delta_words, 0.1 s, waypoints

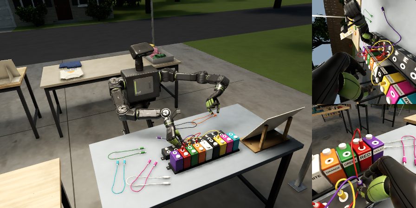R 130 873 1031, 62 74 -25, -38 0 -93, 0, tips 16 35 124, 17 56 125, 7 45 63, -10 43 56, -22 42 51. L 351 715 1155, 14 70 -71, 98 0 19, 13, tips 16 -27 124, 15 -67 125, 6 -43 74, -10 -40 66, -21 -39 59. Base. Camera 935, -2 49 87, 100 4 0

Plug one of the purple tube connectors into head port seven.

R down 11 tipaway 1 tipleft 1t503529486i505470484m500500501r500500500l500500500 L down 1 near 1 tipaway 0 close 1t500500500i500500500m500500500r500500500l500500499 B500500500
